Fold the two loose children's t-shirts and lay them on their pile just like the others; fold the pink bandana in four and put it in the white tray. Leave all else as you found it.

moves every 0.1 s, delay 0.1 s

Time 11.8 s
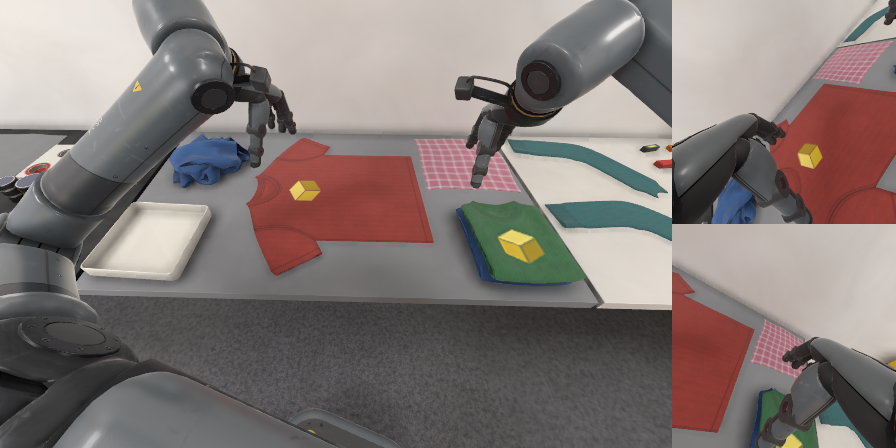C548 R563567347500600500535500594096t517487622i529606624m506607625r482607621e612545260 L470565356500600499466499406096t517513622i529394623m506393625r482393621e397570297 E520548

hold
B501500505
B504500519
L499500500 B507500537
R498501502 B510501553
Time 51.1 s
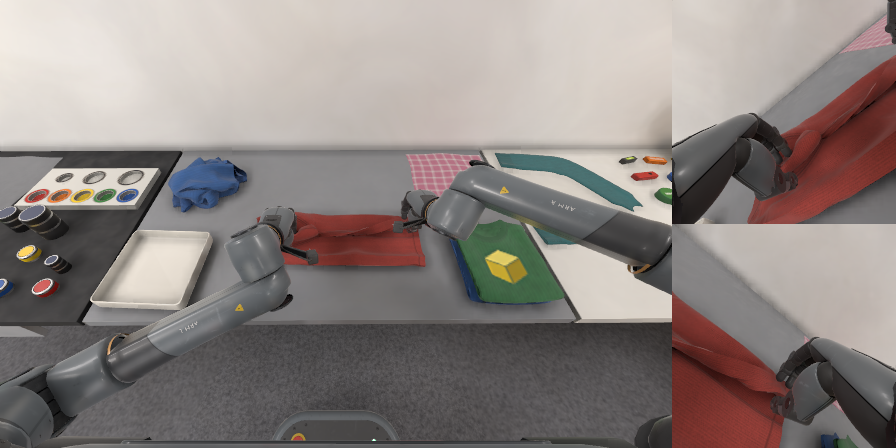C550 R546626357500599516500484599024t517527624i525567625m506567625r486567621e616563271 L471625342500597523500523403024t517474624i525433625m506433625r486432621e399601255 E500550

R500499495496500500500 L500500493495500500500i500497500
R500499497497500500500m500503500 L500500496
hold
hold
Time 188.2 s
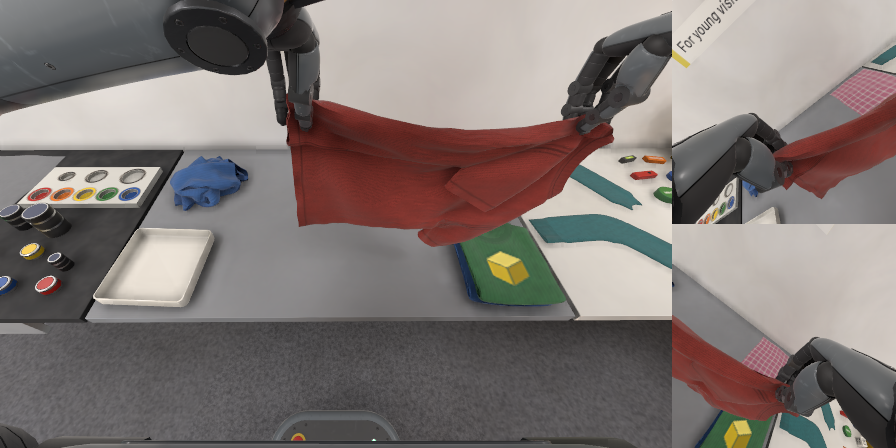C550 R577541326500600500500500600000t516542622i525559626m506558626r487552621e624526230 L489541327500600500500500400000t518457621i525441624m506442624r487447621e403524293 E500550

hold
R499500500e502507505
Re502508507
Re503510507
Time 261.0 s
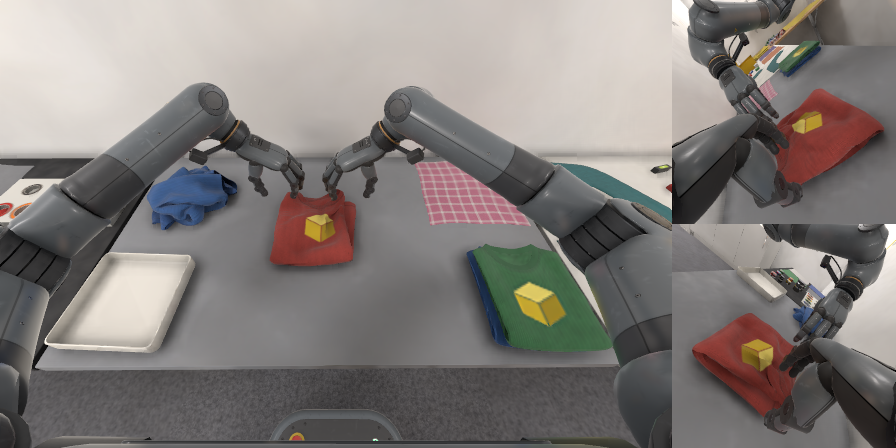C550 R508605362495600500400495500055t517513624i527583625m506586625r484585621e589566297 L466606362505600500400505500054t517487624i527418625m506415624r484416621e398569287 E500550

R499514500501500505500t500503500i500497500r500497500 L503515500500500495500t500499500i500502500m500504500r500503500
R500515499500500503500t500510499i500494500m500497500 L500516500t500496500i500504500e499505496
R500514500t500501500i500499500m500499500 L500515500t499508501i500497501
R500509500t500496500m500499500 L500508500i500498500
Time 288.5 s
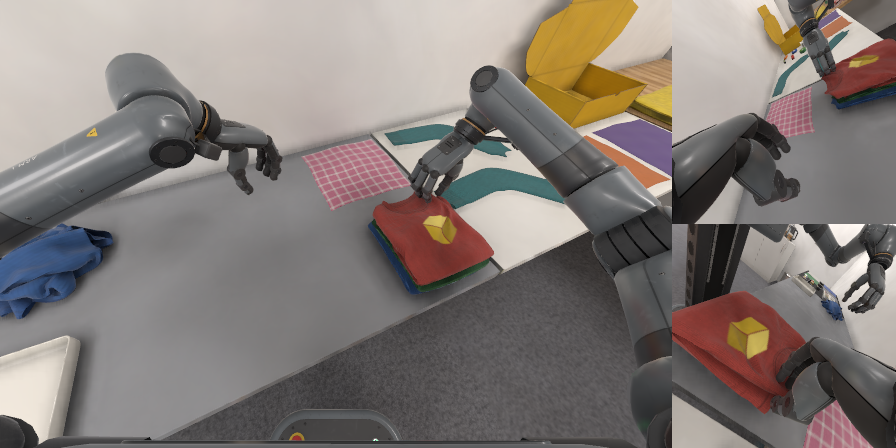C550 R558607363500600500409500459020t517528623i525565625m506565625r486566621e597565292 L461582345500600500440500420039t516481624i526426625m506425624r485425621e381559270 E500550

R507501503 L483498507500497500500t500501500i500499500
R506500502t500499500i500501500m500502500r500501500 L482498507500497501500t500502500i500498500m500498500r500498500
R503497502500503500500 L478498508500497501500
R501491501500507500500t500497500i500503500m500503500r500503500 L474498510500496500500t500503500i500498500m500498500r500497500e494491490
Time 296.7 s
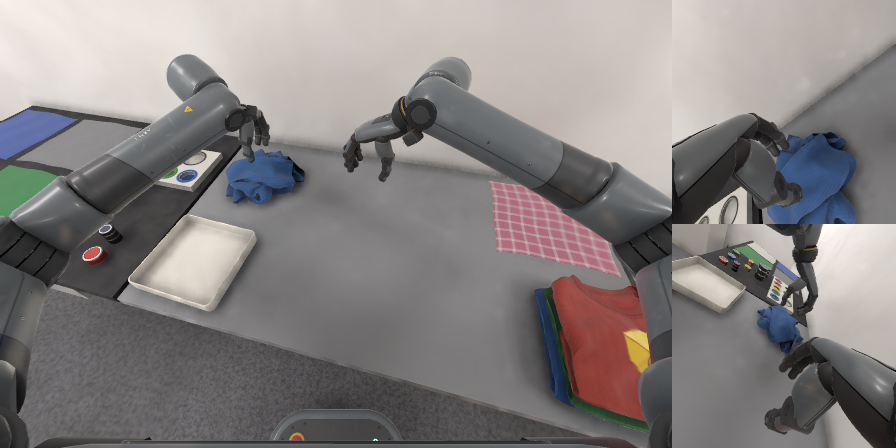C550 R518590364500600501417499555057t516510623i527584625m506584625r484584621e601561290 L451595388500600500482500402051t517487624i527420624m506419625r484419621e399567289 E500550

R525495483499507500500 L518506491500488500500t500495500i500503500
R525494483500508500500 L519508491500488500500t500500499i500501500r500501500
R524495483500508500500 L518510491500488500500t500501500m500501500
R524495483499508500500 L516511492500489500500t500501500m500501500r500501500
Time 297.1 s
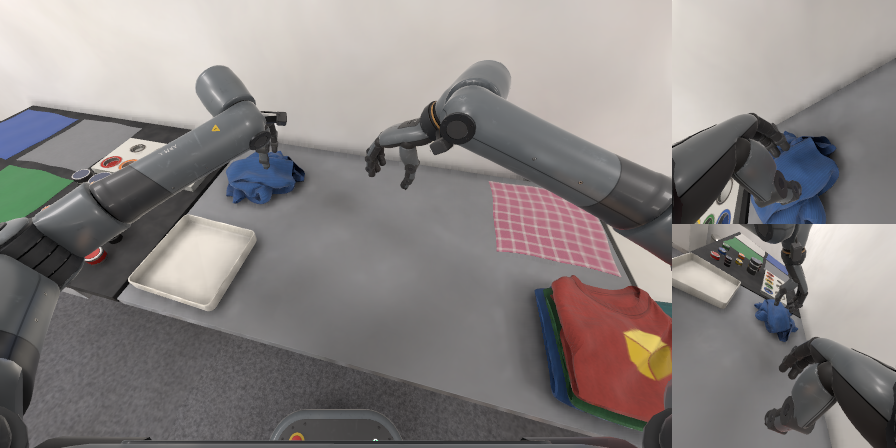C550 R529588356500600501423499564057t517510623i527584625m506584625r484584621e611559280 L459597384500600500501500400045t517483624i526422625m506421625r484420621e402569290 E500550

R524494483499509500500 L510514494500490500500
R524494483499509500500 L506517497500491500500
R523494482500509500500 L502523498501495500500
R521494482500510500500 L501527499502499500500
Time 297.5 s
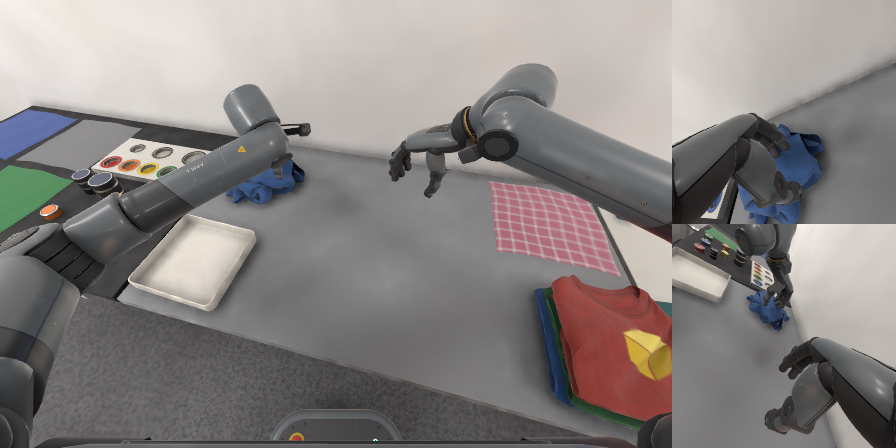C550 R540585348499600500432499573057t517510623i527584625m506584625r484584621e619554268 L464603382499600501517501401046t517485624i526422625m506422625r485421621e406573292 E500550

R517495485499508500500 L499525499503500501500
R511496490499506500500 L499519500
R506498495 L500511500
hold
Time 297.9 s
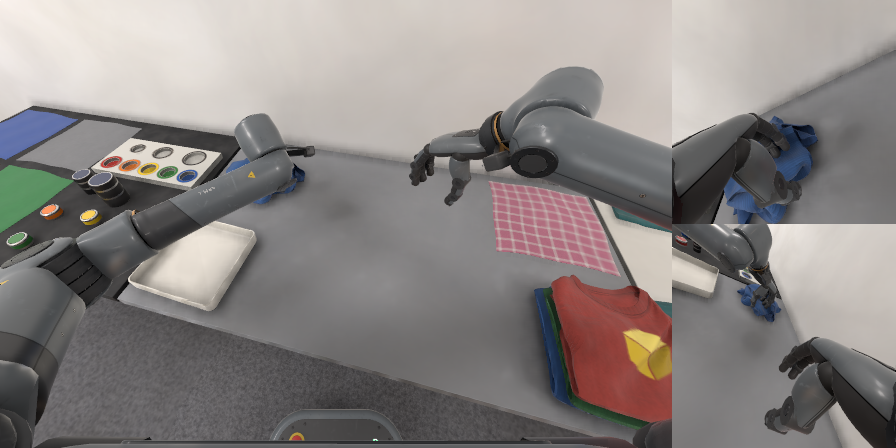C550 R547583342499600500442499581057t516510623i527584625m506584625r484584621e623547258 L464613382499600504518504402046t517485624i526422625m506422625r485421621e406578289 E500550

hold
Lr500501500
hold
L500502500
L500506501r500501499
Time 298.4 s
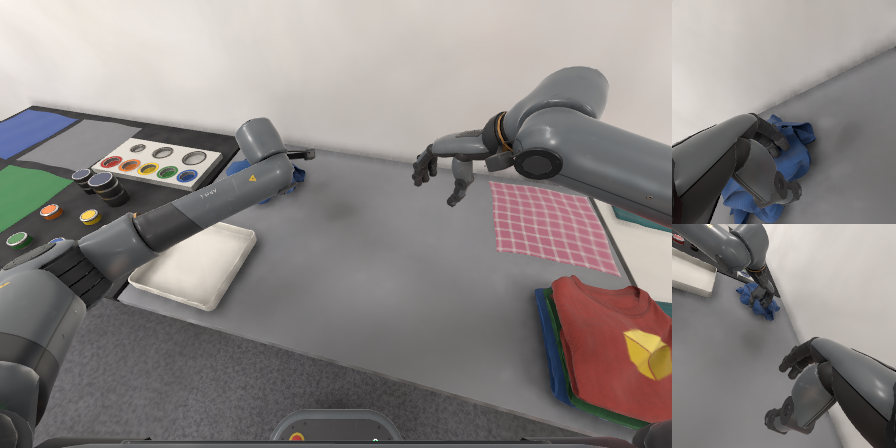C550 R547583342500600500442500582057t516510623i527584625m506584625r484584621e624546257 L464615381499600504518504402046t517485624i526422625m506422625r485422621e406578289 E500550

L500510500
L500512500
L500512500
L500512500r500499500
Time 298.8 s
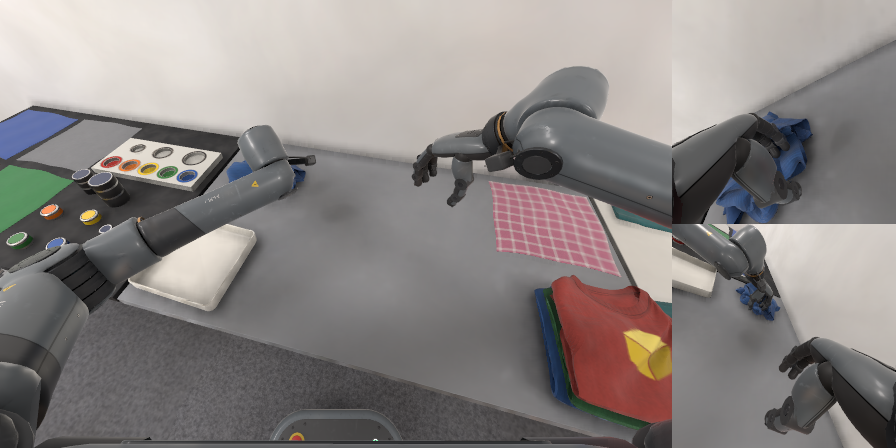C550 R547583342500600500442500582057t516510623i527584625m506584625r484584621e624546257 L464619382498600504518504402046t517485624i526422625m506422625r485423620e407579289 E500550

L500511500r500499501
L500507499
R500501501 L500505499
Lr500499501
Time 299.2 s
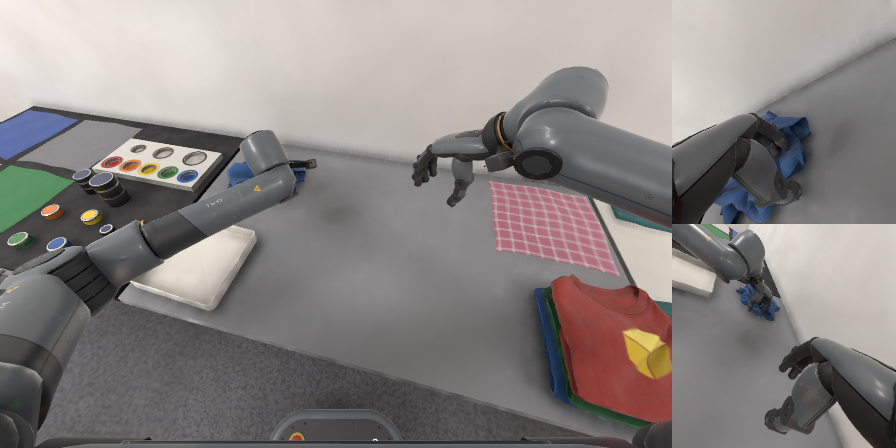C550 R547583342499600500442500582057t516510623i527584625m506584625r484584621e624546258 L464620382498600505518506402046t517485624i526422625m506422624r485422621e407580289 E500550

Li500501500r500502501
L499505500t500493499i500505499m500501500r500505500
L499505501t500499500i500502500r500501500
L499505501t500495500i500505500m500504500r500504500
L500504501t500497500i500504500r500505500
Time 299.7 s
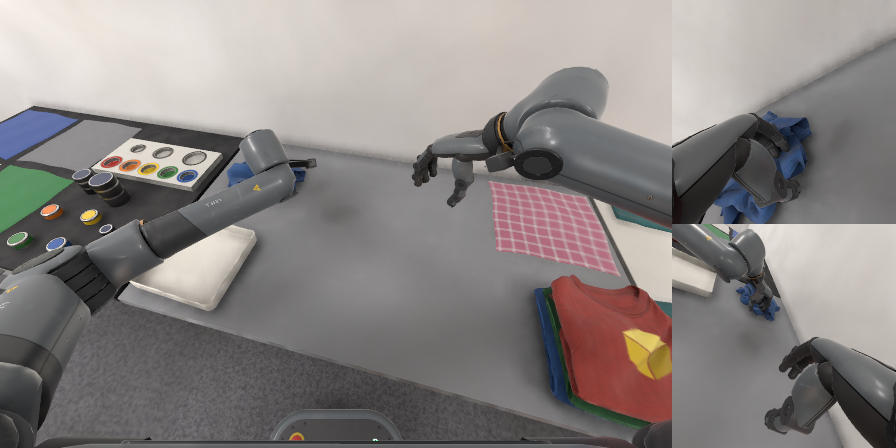C550 R547583342499600500442500582057t516510623i527584625m506584625r484584621e624546257 L464620382498600505518505402040t517481623i526425624m506423624r485425621e407580289 E500550

Lt500496500i500505500m500504501
L499505500t500496500i500505500m500504501r500504500
L499505501i500505500m500504501r500504500
Lt500497500i500505500m500504500r500504500
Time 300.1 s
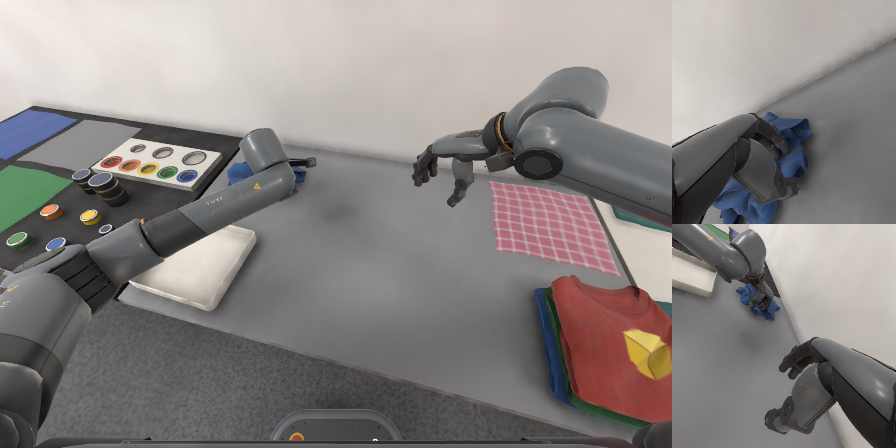C550 R547583342500600500442500582057t516510623i527584625m506584625r484584621e624546257 L464619383498600505518505402033t517478623i526429625m506427624r485429621e407580289 E500550

L500504500t500497500i499505500m500505500r500504500
L500504500t500492500i500505500m500505500r500504500
L499504500t500496500i499506500r500504501
L499504500t500493500i499506500m500508500r501507501
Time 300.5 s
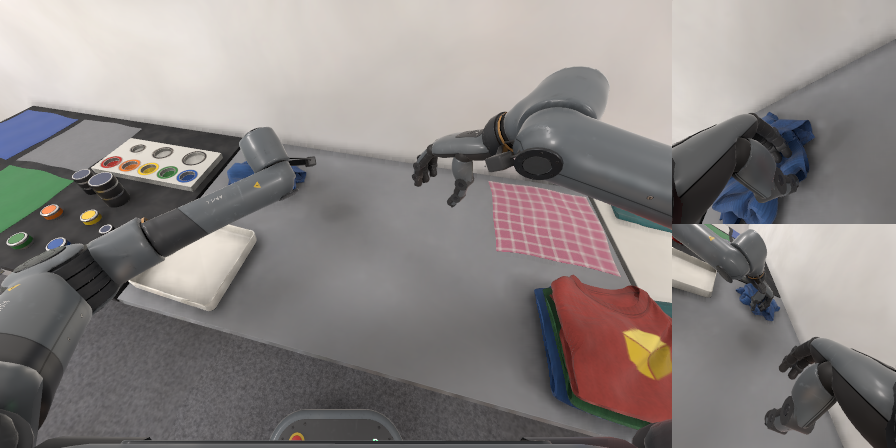C550 R547583342500600500442500582057t516510623i527584625m506584625r484584621e624546257 L464619383498600505518505402023t517474623i525435625m506432624r486433620e408580289 E500550

L499504501t500496500i499506500m500504500r500504500
Li499506499m500504500r500505500
Lt500496500i499506499m500504500r500505500
L500504500t500495500i499506500
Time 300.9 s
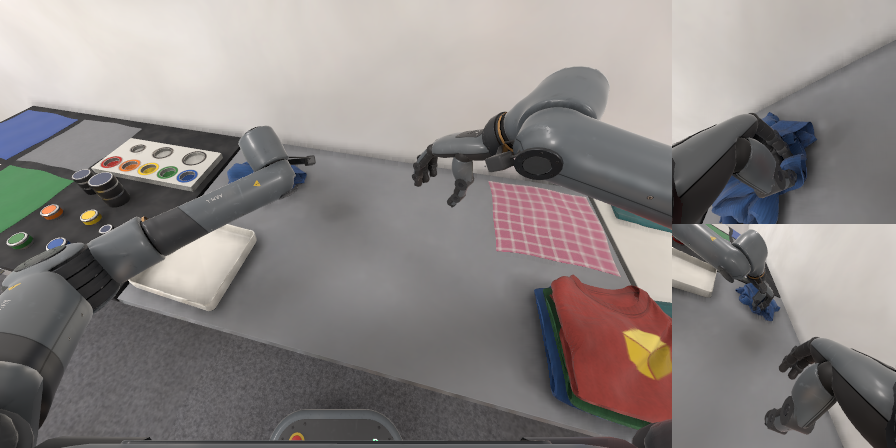C550 R547583342499600500442500582057t516510623i527584625m506584625r484584621e624546257 L463619384498600505518505402012t517468624i525442625m506437624r486438621e408580289 E500550

Lm500504500r500505500
Lt500494500i499506500m500504500r500505500
Lt500494499i499507498m500505500r500505500
Lt500493499r500505500
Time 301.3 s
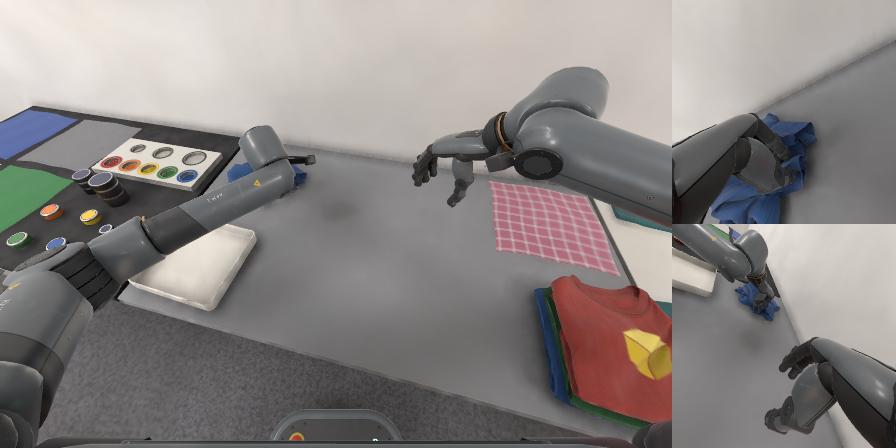C550 R547583342499600500442500582057t516510623i527584625m506584625r484584621e624546257 L463619384498600505518505402005t517466624i524446626m506441624r487443621e408580289 E500550

Lt501497499m500505500r500505500
Li500502500m500505500r500505500
Lm500505500r500505500
Lt501494498m500501499
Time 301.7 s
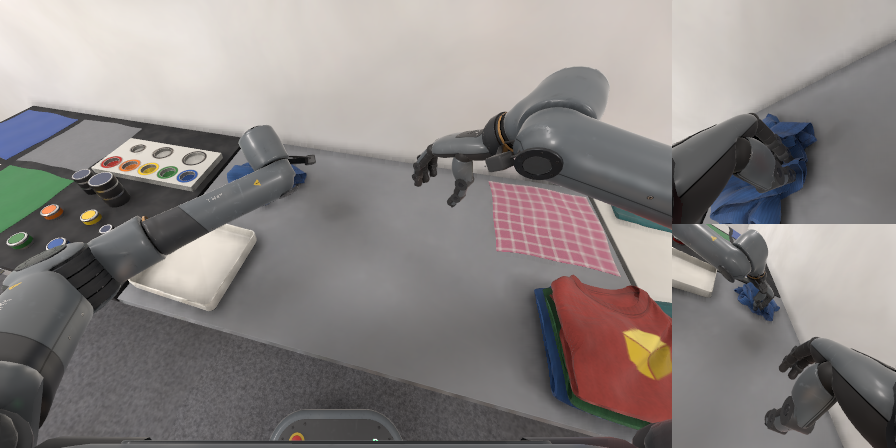C550 R547583342499600500442500582057t516510623i527584625m506584625r484584621e624546257 L463619384498600504518505402003t516466625i524448625m506445625r487448621e408580289 E500550

Lt502480494i499510496m500504498
Lt504468487i499517492m500508496
Lt506461481i498522489m500510495
L499503499m500510495
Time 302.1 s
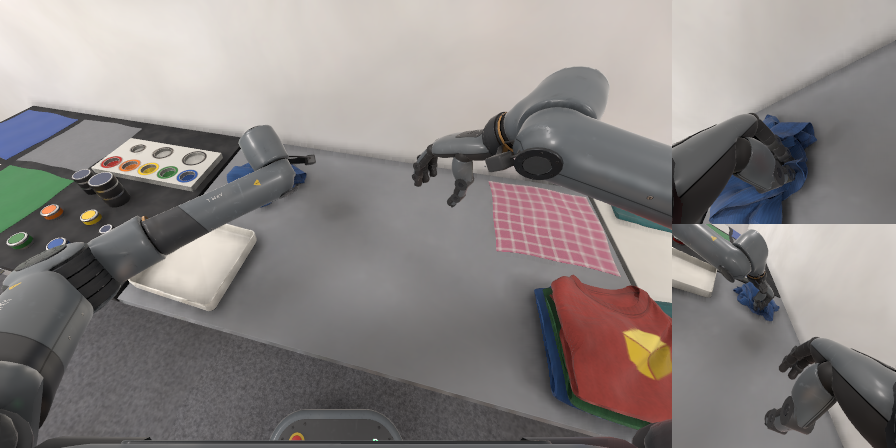C550 R547583342499600500442500582057t516510623i527584625m506584625r484584621e624546257 L463619384498600504518505402000t516464624i524448625m506447624r487451621e408580289 E500550

L499499499
L500494500499500499500
L500487500m500511495
L500480500500500499500
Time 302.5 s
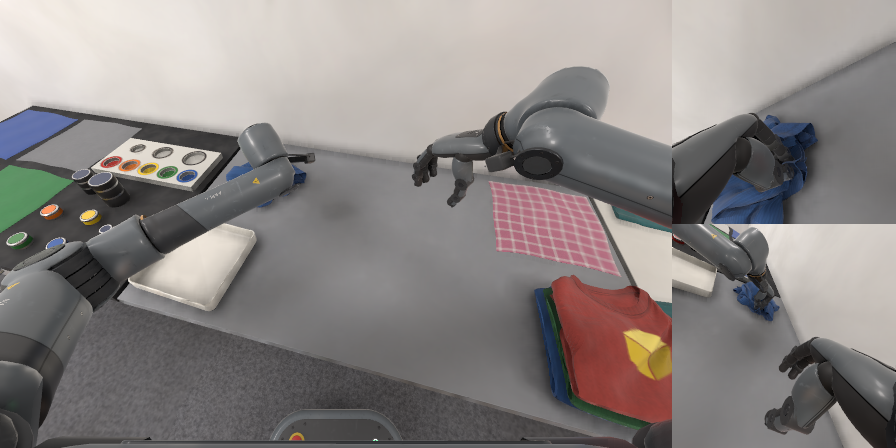C550 R547583341500600500442500582057t516510623i527584625m506584625r484584621e624546257 L463618384499600504518504402000t515462623i524448625m506447624r487452621e408579289 E500550

L499474499501501499500i498524489
L499470499503503498500m500511494
L499469499503504498500
L498470499503504499500t507464481m500511494
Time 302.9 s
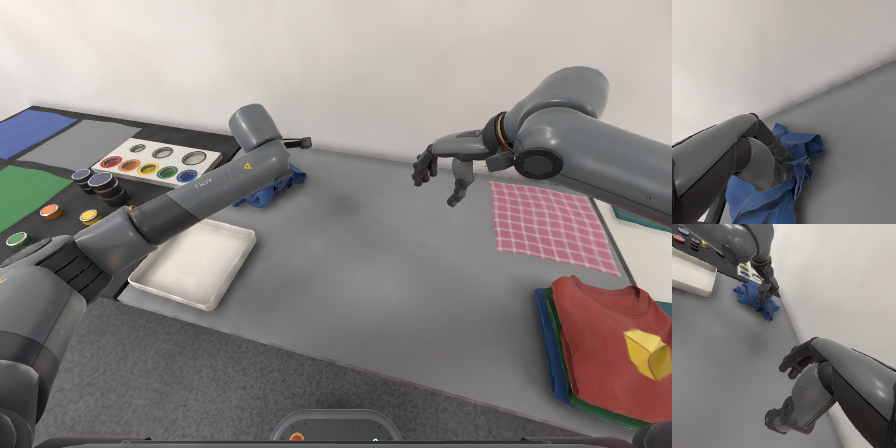C550 R547583341499600500442500582057t516510623i527584625m506584625r484584621e624546257 L463607383501600506516505401000t515462623i524449625m506447625r487452621e406576290 E500550

L498470499503504499500e492488500
L499472499503504499500e492488500
L499476499503504499500
L498480499502503499500
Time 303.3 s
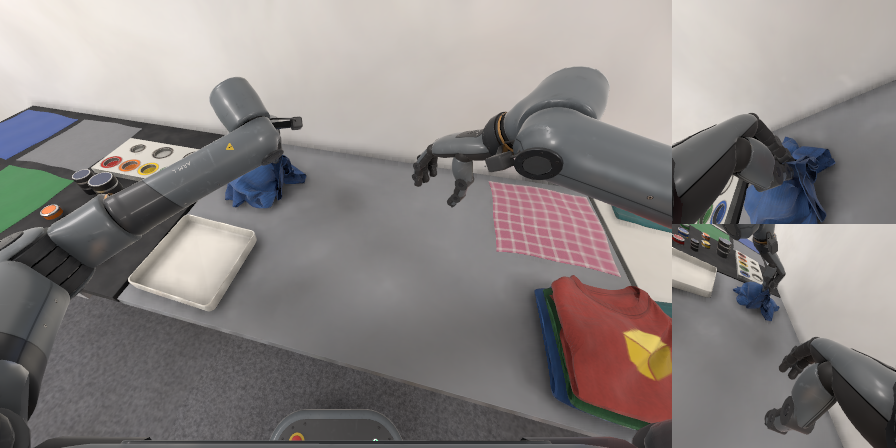C550 R547583341500600500442500582057t516510623i527584625m506584625r484584621e624546257 L463595383503599510510510401000t515462623i524449625m506447625r487452621e403572290 E500550

L499485499502502499500
L499490500
hold
L500499500
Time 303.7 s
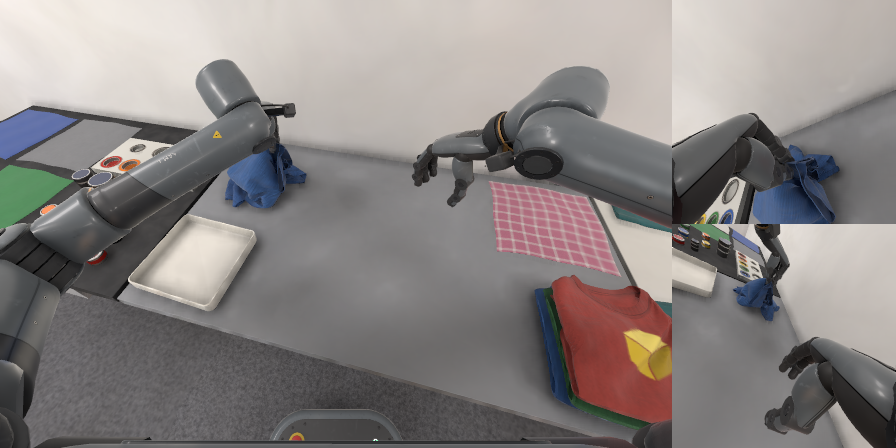C550 R547583341500600500442500582057t516510623i527584625m506584625r484584621e624546257 L462588383505599513507513401000t515462623i524449625m506447625r487452621e401570289 E500550

hold
hold
hold
hold
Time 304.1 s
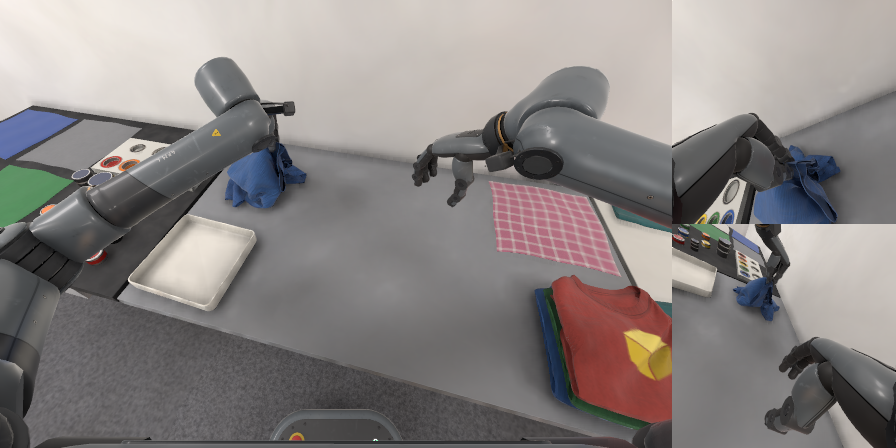C550 R547583341500600500442500582057t516510623i527584625m506584625r484584621e624546257 L462588383505599513507513401000t515462623i524449625m506447625r487452621e401570289 E500550

hold
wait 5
R500498500 L500498500
R500494500e500492500 L500494500e499493500
R500488500e500485499 L500488500e499487500
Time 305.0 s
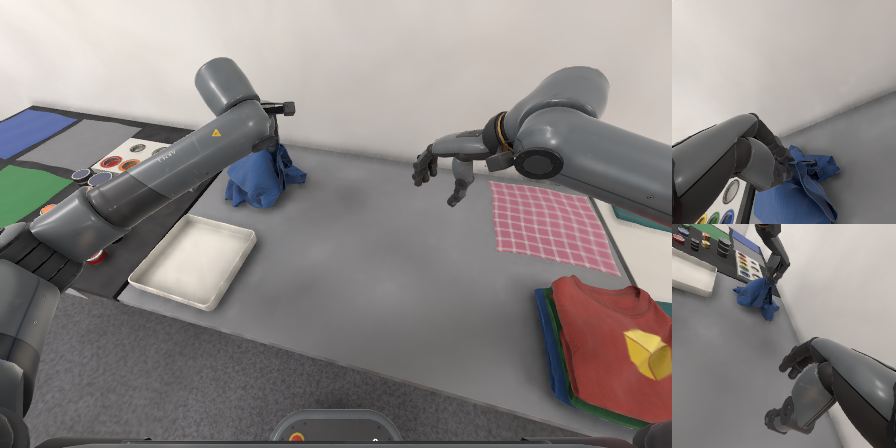C550 R547583341499600500442500582057t516510623i527584625m506584625r484584621e624546257 L462587383505599513507512401000t515462623i524449625m506447625r487452621e401570289 E500550

R500482499e500482500 L500482499e500483500
R500477499e500480500 L499476499e500480500
R500477500e500479500 L500476500e500479500
R500478500e500479500 L500478500e500479500
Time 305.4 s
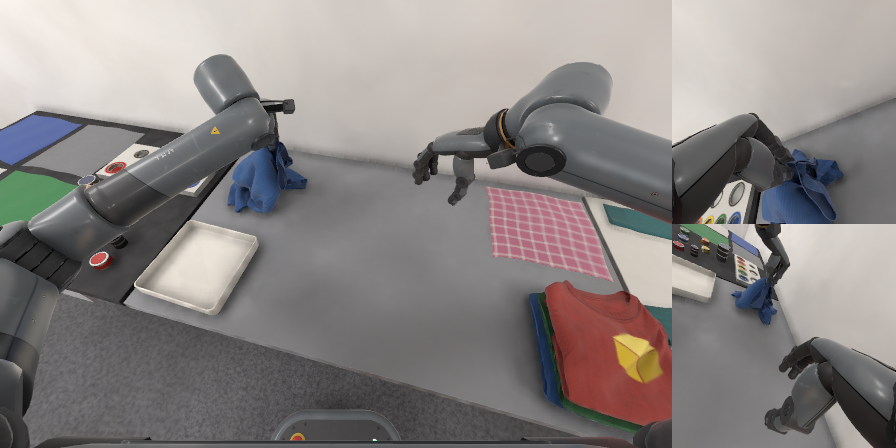C550 R547582341499600500442500581057t516510623i527584625m506584625r484584621e624545257 L462586383505599513507513401000t515462623i524449625m506447625r487452621e401569290 E500550

R500479500e500479500 L500480500e500479500
R500480500e500479500 L500479500e500479500
R500480500e500480500 L500479500e500480500
R500480500e500480500 L500479500e500480500
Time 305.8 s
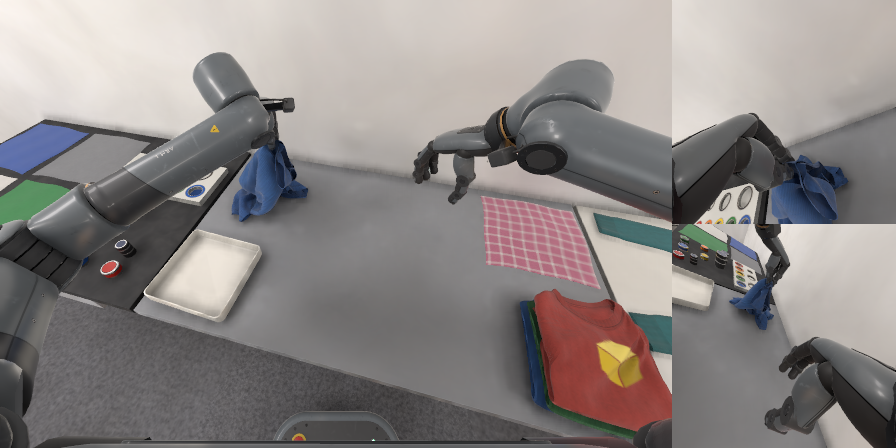C550 R547581341499600500442500582057t516510623i527584625m506584625r484584621e624545257 L462586383505599513507512401000t515462623i524449625m506447625r487452621e401569290 E500550

R500480500e500480500 L500480500e500480500
R500480499e500481499 L500481500e500480500
R500481499e500481499 L500481499e500481499
R500479500e500479500 L500478499e500479500
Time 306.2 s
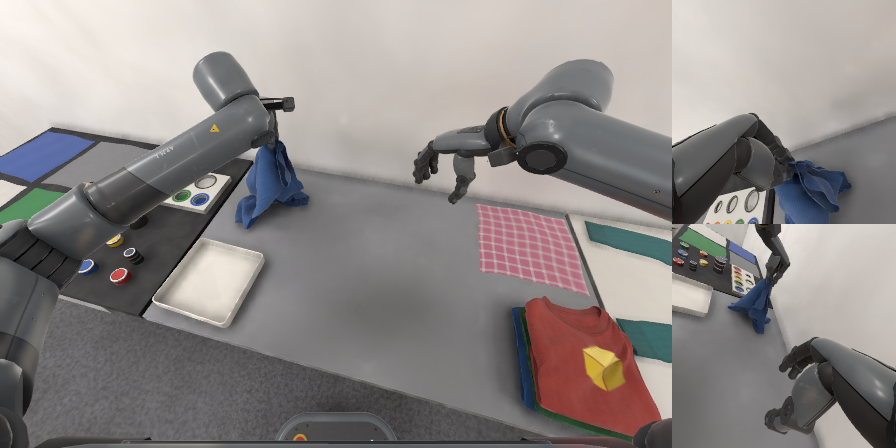C550 R547581341500600500442500582057t516510623i527584625m506584625r484584621e624545257 L462586383505599513507512401000t515462623i524449625m506447625r487452621e401569290 E500550

R500479500e500479500 L500479500e500479500
R500480500e500479500 L500481500e500479500
R500485500e500481499 L500485500e499481499
R500490500e500486499 L500490500e499487498
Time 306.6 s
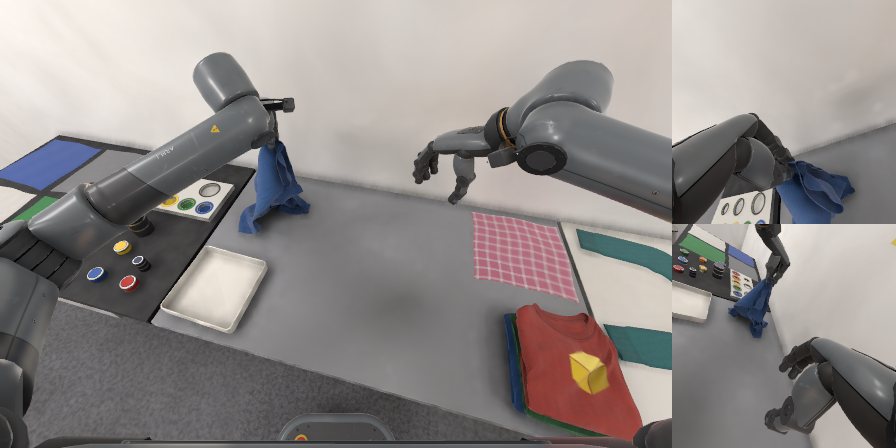C550 R547582341500600500442500582057t516510623i527584625m506584625r484584621e624545257 L462586383505599513507512401000t515462623i524449625m506447625r487452621e401569290 E500550

hold
L500499500
hold
hold
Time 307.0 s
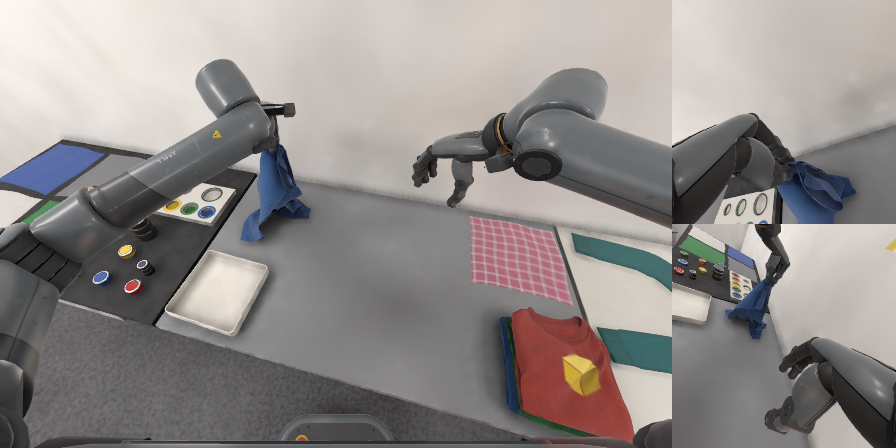C550 R547584341500600500442500582057t516510623i527584625m506584625r484584621e624546257 L462588383504599513507512401000t515462623i524449625m506447625r487452621e401570289 E500550

hold
hold
hold
L500494499502501500500
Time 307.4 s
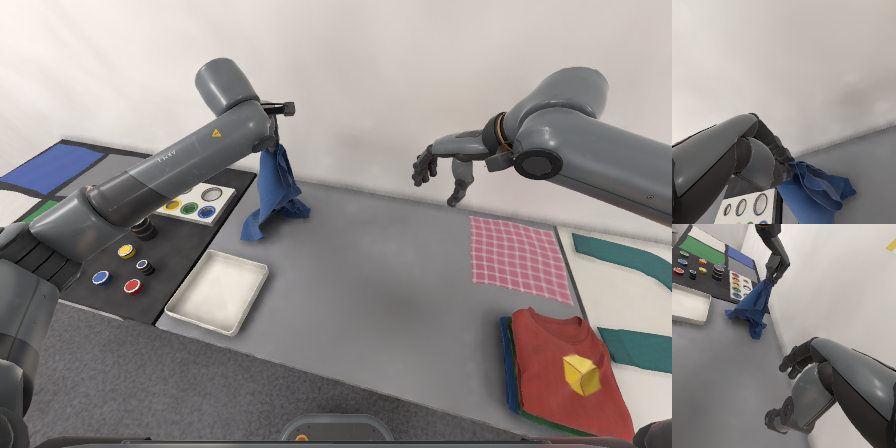C550 R547583342500600500442500582057t516510623i527584625m506584625r484584621e624546257 L462588383505599513507512401000t515462623i524449625m506447625r487452621e401570289 E500550

L500488499504501500500
L500482498506502500500
L501476498507502499500
L502469498509503498500
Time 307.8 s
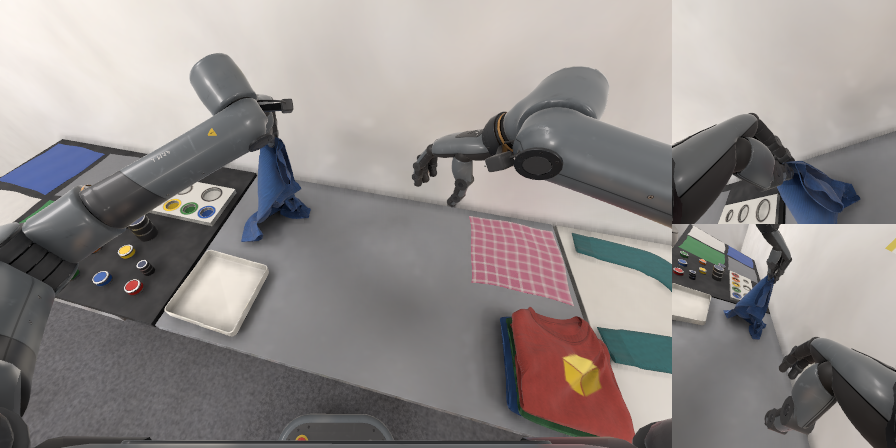C550 R547583341500600500442500582057t516510623i527584625m506584625r484584621e624546257 L462584383505598517505516402000t515462623i524449625m506447625r487452621e400569288 E500550

L502465497511504498500
L503464496512504499500
L503464497512503499500
L504464497512503498500e494493497
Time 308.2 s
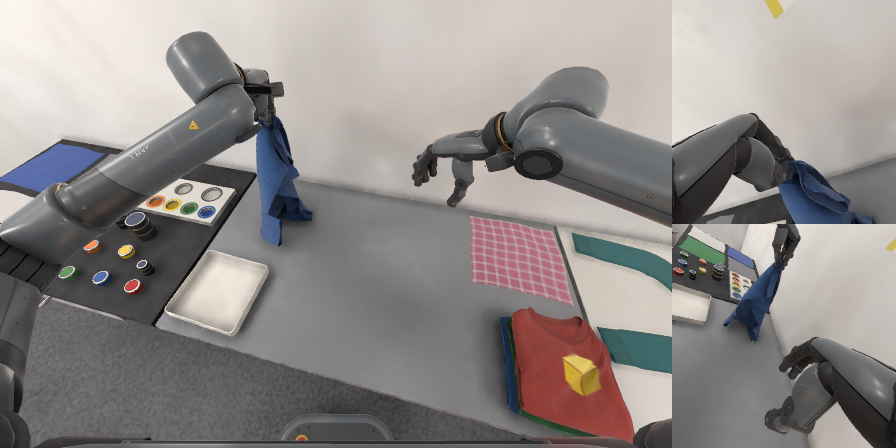C550 R547583342499600500442500582057t516510623i527584625m506584625r484584621e624546257 L464569382508594533500533406000t515461623i524449625m506447625r487452621e397567287 E500550

L505464496512503498500
L506463495511504498500
L506462494511504497500
L508463493511503497500
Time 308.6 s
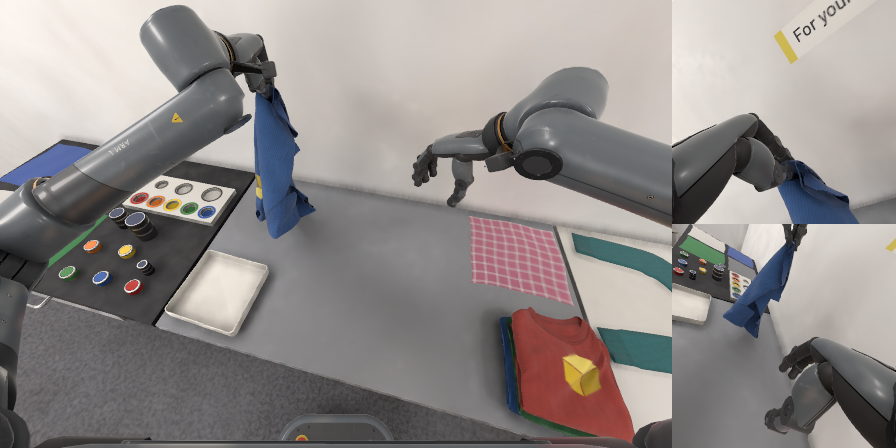C550 R547583342500600500442500582057t516510623i527584625m506584625r484584621e624546257 L466553382513587548497549413000t515461623i524449625m506447625r487452621e395565286 E500550

L509463491510503496500
L511465490510503496500
L512469489510503497500e501496502
L514474488509503497500e502497503
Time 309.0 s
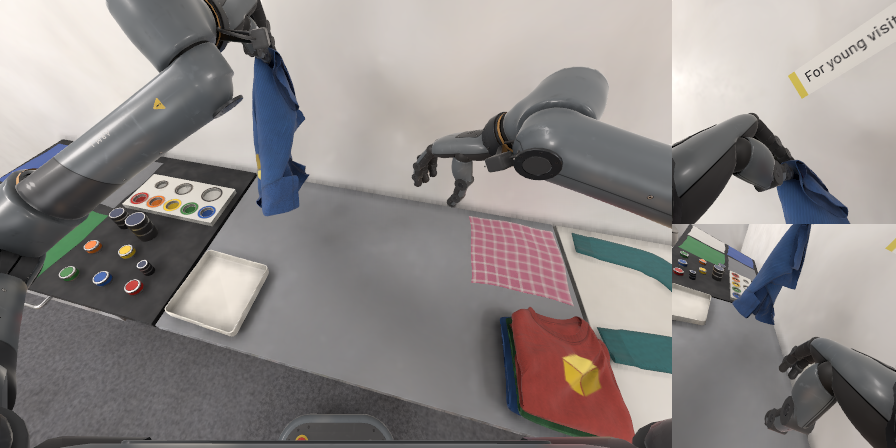C550 R547583342500600500442500582057t516510623i527584625m506584625r484584621e624546257 L470536378520577560496562422000t514461623i524449625m506447625r487452621e395564287 E500550

L516478487508502497500e504499504
L520481486506502497500
L523483485503502497500
L528485483503502497500
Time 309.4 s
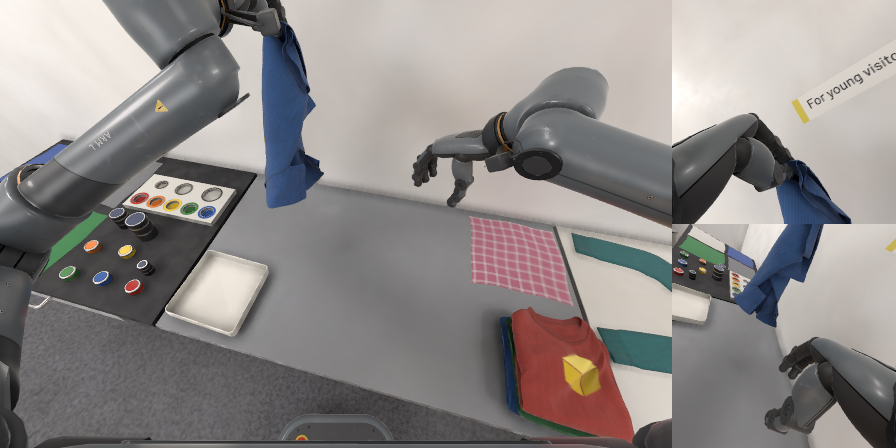C550 R547583342500600500442500582057t516510623i527584625m506584625r484584621e624546257 L477526373525569568496571430000t514461623i524449625m506447625r487452621e397563289 E500550

L530487481503502497500
L528491482502502497500
L524494485502502497500
L519496488502501498500
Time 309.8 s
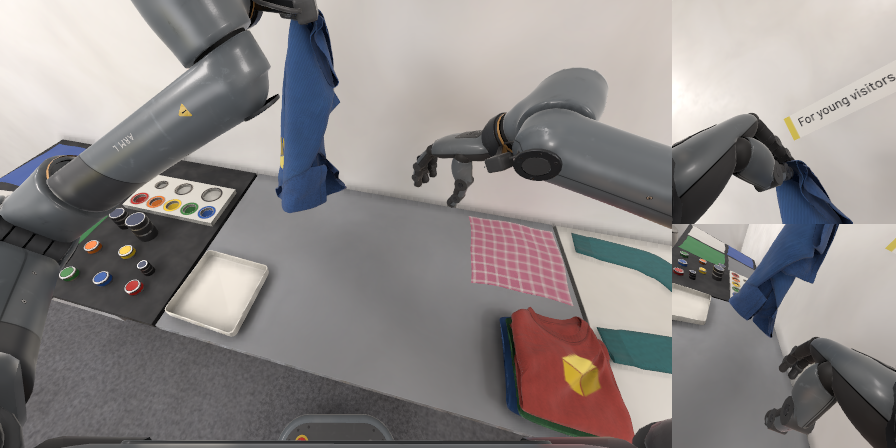C550 R547583342500600500442500582057t516510623i527584625m506584625r484584621e624546257 L490521366530565570498574432000t514461623i524449625m506447625r487452621e404562294 E500550

L513498492
L507499496
L502500498
hold
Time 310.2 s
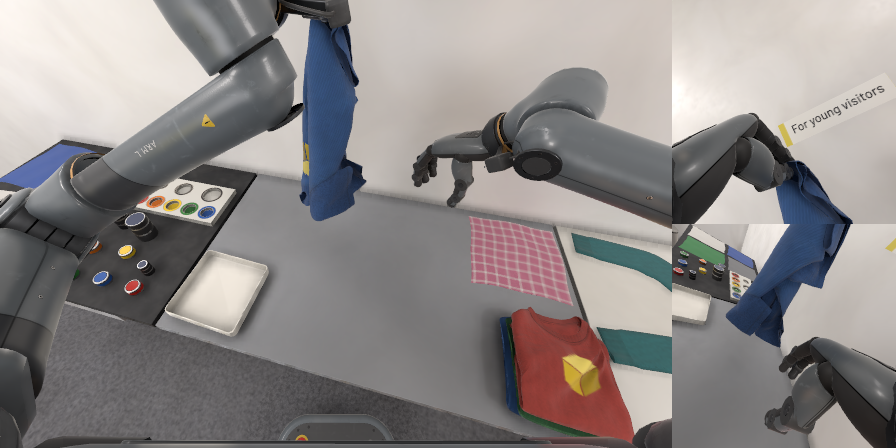C550 R547583342500600500442500582057t516510623i527584625m506584625r484584621e624546257 L496519362532563571498575434000t514461623i524449625m506447625r487452621e408562297 E500550

hold
hold
E500494
E500474
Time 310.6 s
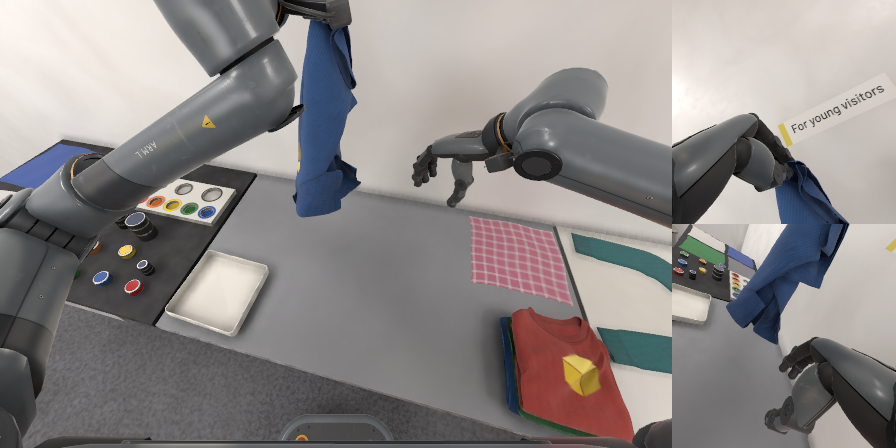C550 R547583342500600500442500582057t516510623i527584625m506584625r484584621e624546257 L496520362532563571498575434000t514461623i524449625m506447625r487452621e408562297 E500550

E500451
E500439
E500451
hold
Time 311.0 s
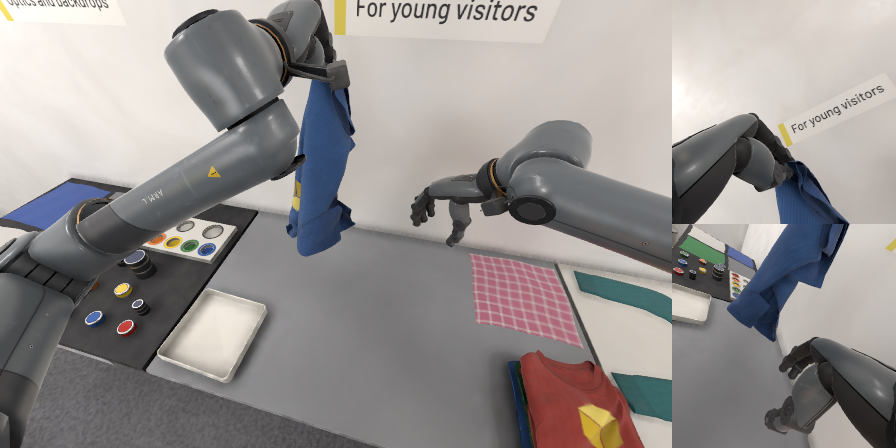C543 R547587340500600500442500582057t516510623i527584625m506584625r484584621e624549255 L496523360532563571498575434000t514461623i524449625m506447625r487452621e408565295 E500543

hold
hold
hold
hold
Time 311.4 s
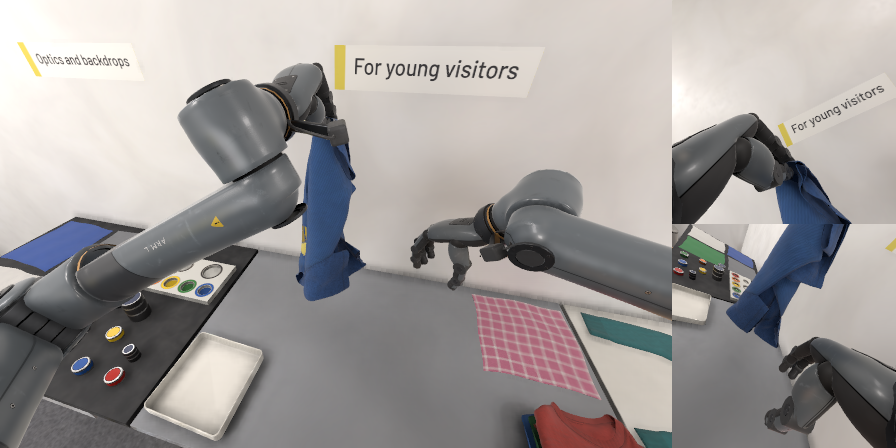C535 R548590338500600500442500582057t516510623i527584625m506584625r484584621e624552253 L496526358532563571498575434000t514461623i524449625m506447625r487452621e408569294 E500535

hold
hold
hold
hold
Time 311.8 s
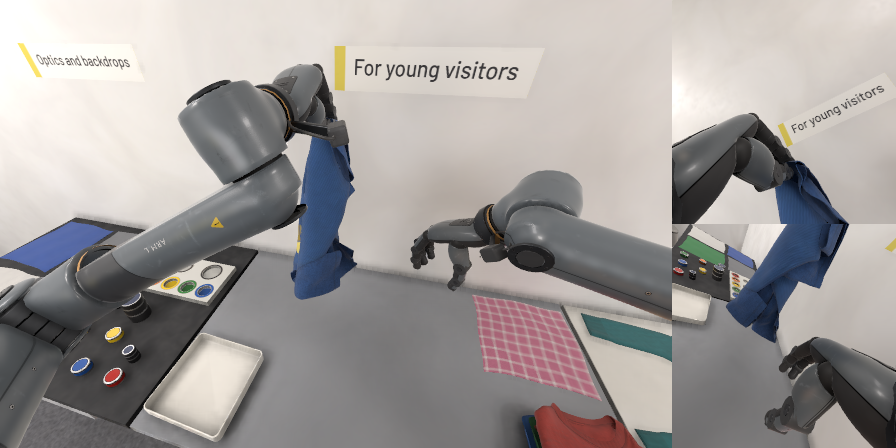C535 R548590338500600500442500582057t516510623i527584625m506584625r484584621e624552253 L496526358532563571498575434000t514461623i524449625m506447625r487452621e408569294 E500535

hold
hold
hold
hold
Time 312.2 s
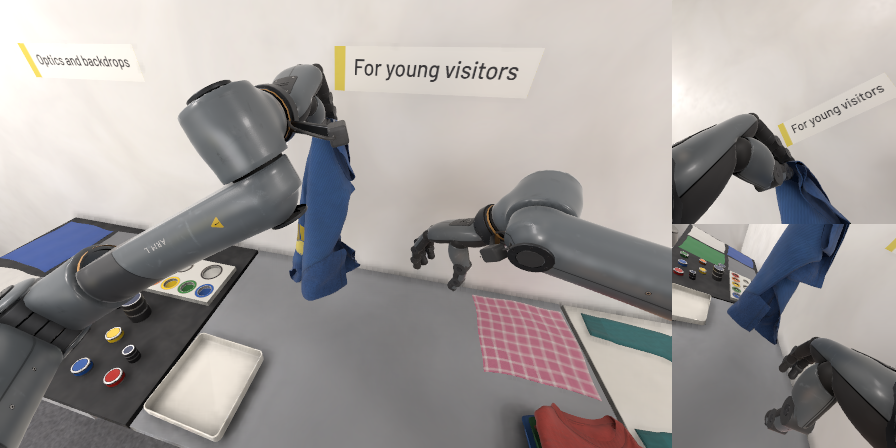C535 R548590338500600500442500582057t516510623i527584625m506584625r484584621e624552253 L496526358532563571498575434000t514461623i524449625m506447625r487452621e408569294 E500535

hold
hold
hold
hold
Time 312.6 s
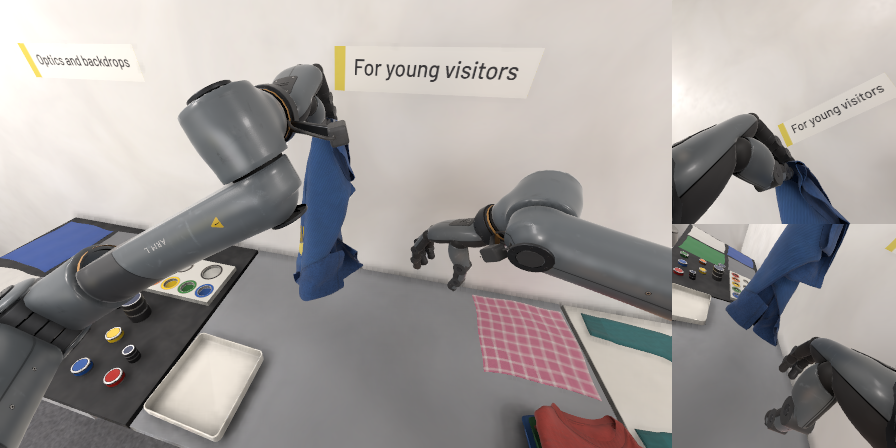C535 R548590338500600500442500582057t516510623i527584625m506584625r484584621e624552253 L496526358532563571498575434000t514461623i524449625m506447625r487452621e408569294 E500535

hold
hold
hold
hold
